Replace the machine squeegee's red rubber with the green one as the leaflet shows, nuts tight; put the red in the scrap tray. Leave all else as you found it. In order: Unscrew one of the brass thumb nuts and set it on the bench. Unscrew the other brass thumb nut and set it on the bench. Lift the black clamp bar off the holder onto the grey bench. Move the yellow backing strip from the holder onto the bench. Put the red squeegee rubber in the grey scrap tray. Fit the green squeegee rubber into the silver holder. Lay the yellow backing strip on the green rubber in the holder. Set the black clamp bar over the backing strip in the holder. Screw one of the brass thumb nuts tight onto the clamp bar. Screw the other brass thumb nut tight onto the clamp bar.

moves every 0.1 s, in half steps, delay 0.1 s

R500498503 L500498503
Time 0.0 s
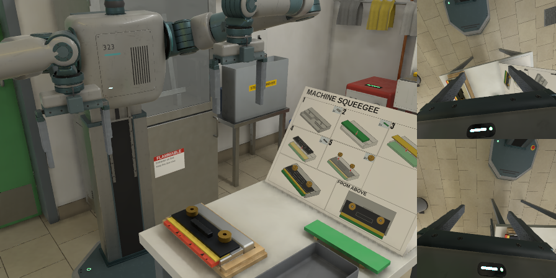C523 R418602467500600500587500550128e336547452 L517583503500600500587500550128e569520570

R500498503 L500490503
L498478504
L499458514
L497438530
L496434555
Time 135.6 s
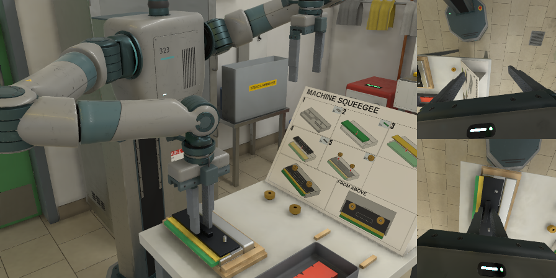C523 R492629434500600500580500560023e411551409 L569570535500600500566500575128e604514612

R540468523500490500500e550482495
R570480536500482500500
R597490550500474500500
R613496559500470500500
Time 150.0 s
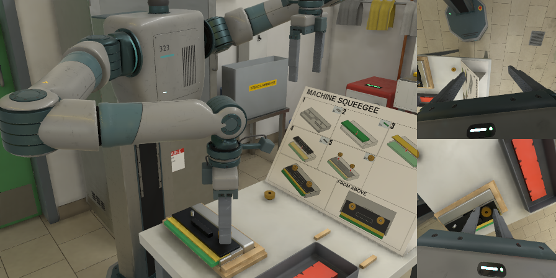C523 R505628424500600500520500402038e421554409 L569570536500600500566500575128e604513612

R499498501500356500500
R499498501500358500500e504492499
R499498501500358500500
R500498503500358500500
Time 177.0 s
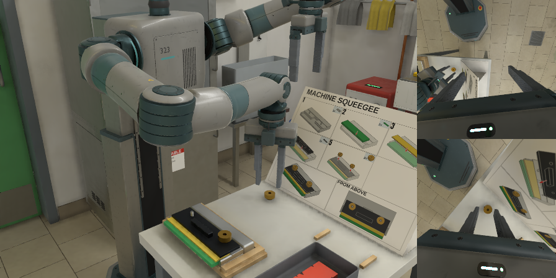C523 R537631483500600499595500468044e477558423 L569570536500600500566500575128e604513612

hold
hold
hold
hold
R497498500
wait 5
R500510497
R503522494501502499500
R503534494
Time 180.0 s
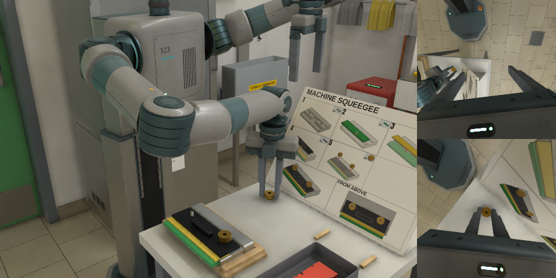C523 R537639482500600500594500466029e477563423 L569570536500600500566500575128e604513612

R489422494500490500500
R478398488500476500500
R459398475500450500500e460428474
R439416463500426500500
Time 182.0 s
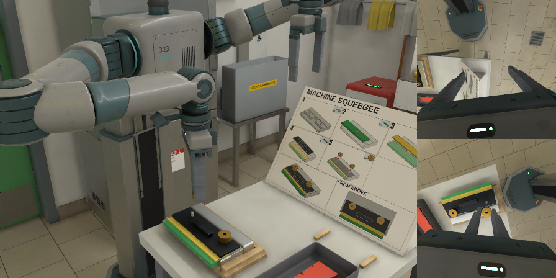C523 R490619450500600500476500597029e415550409 L569570536500600500566500575128e604513612

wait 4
R500498503
hold
R501498504
hold
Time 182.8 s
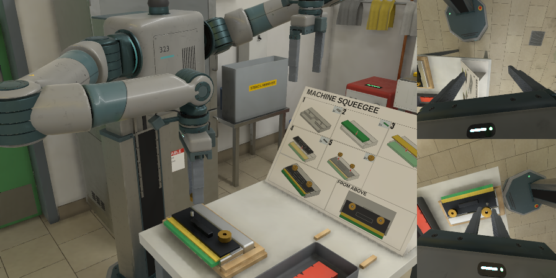C523 R489620449500600500475500597029e415550409 L569570536500600500566500575128e604513612

hold
hold
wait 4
R490506498
R483514496
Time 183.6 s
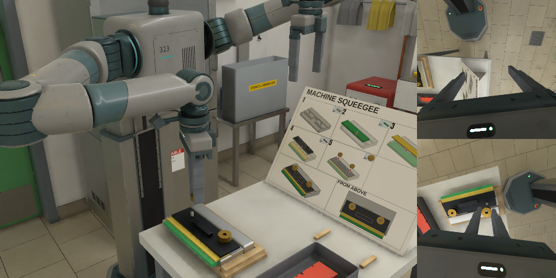C523 R489620450500600500475500597029e415550409 L569570536500600500566500575128e604513612

R480526496
R483532496
R487530498
R494524500
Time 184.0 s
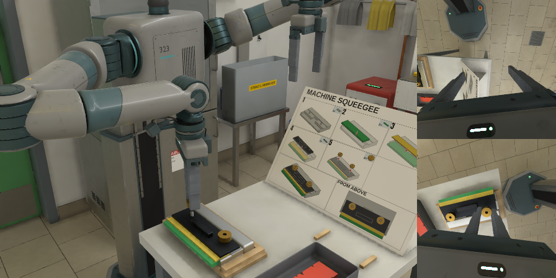C523 R487625449500600500475500597029e412553409 L569570536500600500566500575128e604513612

R499518501
R500514503
R499510501
hold
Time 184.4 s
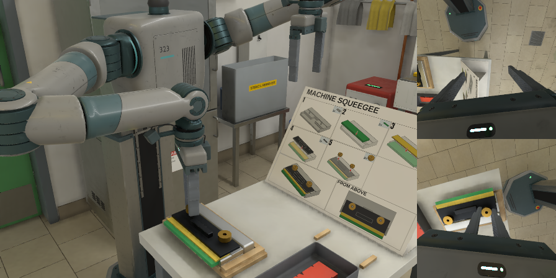C523 R486628449500600500475500597029e412555409 L569570536500600500566500575128e604513612

hold
R499500501500544500500
R499500501500588500500
R499500501500626500500
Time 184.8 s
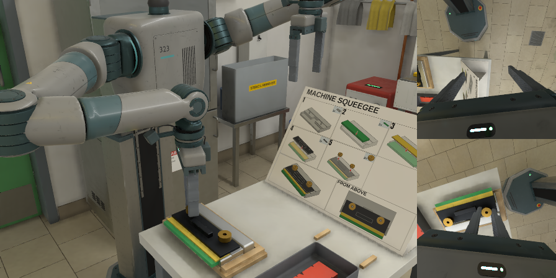C523 R486628449500600500493500600029e411555409 L569570536500600500566500575128e604513612

R499500501500638500500e500506500
R499500501500642500500
R499500501500642500500
R499500501500642500500
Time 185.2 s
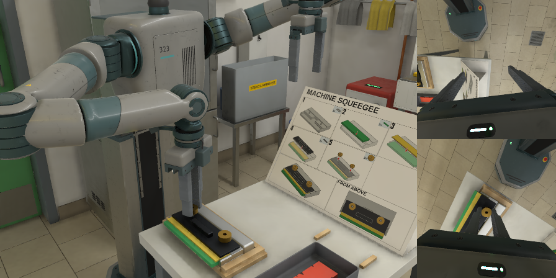C523 R486628449500600500567500575029e411556409 L569570536500600500566500575128e604513612

R499500501500642500500e503502500
R499500501500642500500
R499500501500642500500
R500500503500642500500
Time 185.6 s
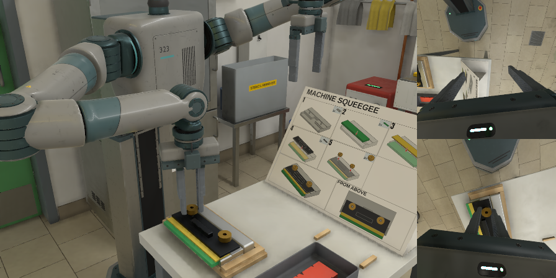C523 R486628449500600500600500503029e411557410 L569570536500600500566500575128e604513612

R500500503500642500500
R500500503500642500500e506506500
R500500503500642500500
R501500501500644500500
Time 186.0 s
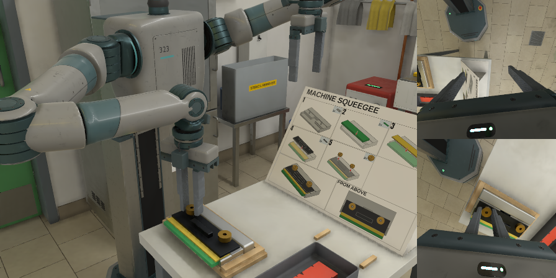C523 R486628449500600500564500423029e411558410 L569570536500600500566500575128e604513612

R501500501500644500500
R501500501500642500500e501504499
R501500501500642500500
R501500501500642500500
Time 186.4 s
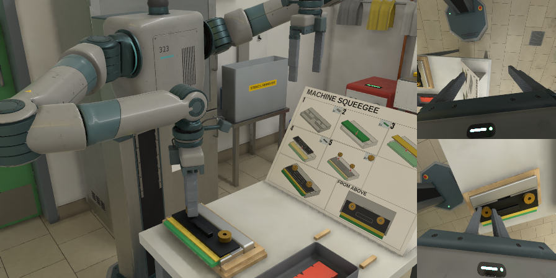C523 R486628449500600500498500400029e411559410 L569570536500600500566500575128e604513612

R501500501501642499500
R501500501501642499500e501506501
R500500500501642499500
R500500500500644500500
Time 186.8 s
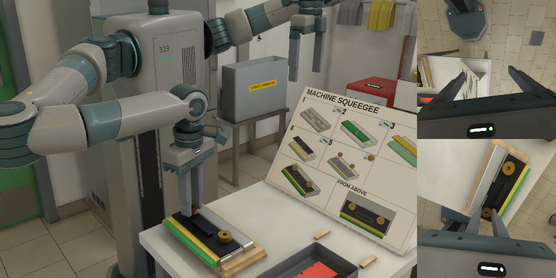C523 R486628449500600500426500433029e411560410 L569570536500600500566500575128e604513612

R500500500500644500500
R500500500499644499500e500506500
R500500500499642499500
R500500500500642500500
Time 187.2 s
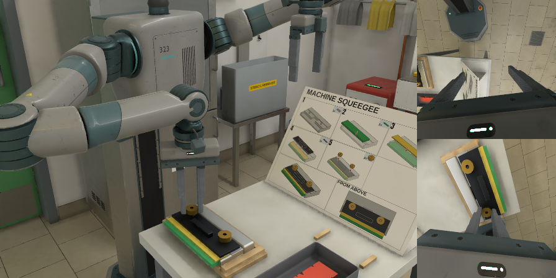C523 R486628449500600500400500508029e411561410 L569570536500600500566500575128e604513612

R500500500500634500500
R500500500500598500500
R500500500499554499500
hold
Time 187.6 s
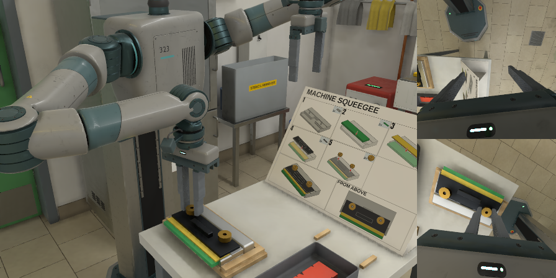C523 R486628449500600500423500564029e411563410 L569570536500600500566500575128e604513612

hold
hold
hold
R499498499500492500510
R499494499500478500509
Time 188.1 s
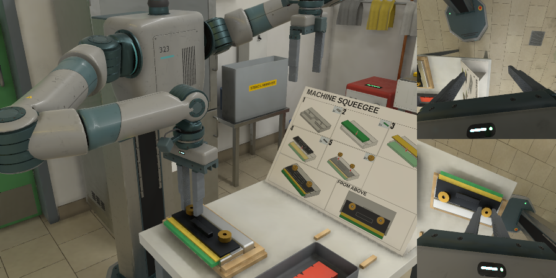C523 R486628449500600500424500566029e411563410 L569570536500600500566500575128e604513612

R497492500499440499500e503488500
R499494501499402499500e501488499
R498496504499374499500
R500498503500362500500
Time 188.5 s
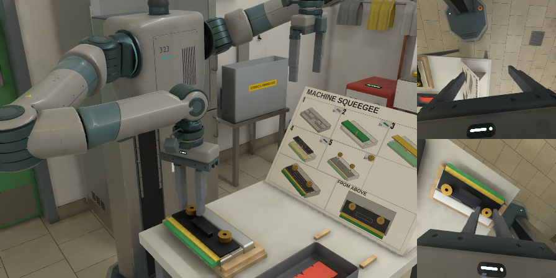C523 R486628449500600500406500535038e411561410 L569570535500600500566500575128e604513612

R499498501500358500500
R499498501500358500500e501492499
R499498501500358500500
R499498501500358500500
